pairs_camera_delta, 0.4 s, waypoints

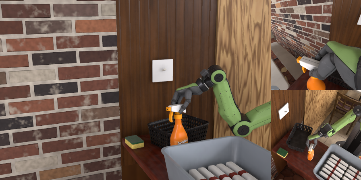R 175 83 1284, -42 88 -20, -69 -16 71, 18, tips 17 23 125, 21 57 126, 4 56 125, -12 53 122. Camera 600, -2 -98 -22

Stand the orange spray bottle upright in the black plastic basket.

position x=-23 y=-88 z=+26 rotation rx=-1.8 ry=+4.3 rz=+2.5 grip=-15 thumb thumb_x=+0 thumb_y=+37 thumb_z=-14 index index_x=-2 index_y=-22 index_z=-11 middle middle_x=+1 middle_y=-11 middle_z=-5 ring ring_x=+0 ring_y=-5 ring_z=-3
